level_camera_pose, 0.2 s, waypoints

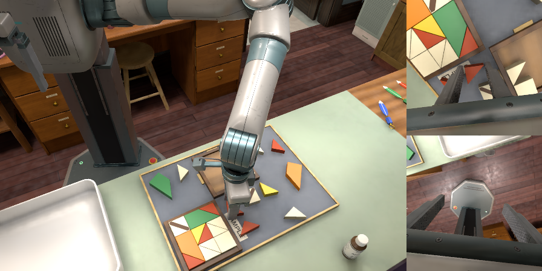R -444 457 546, 0 100 0, -100 0 -4, 128. L 75 743 386, 0 100 0, -11 0 99, 47. Base. Camera 776, 0 76 65, 100 0 0
R389614386500600500400500496128 L519686346500600500489500599047 B500500500

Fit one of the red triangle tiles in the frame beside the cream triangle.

L519686346500600500489500599036
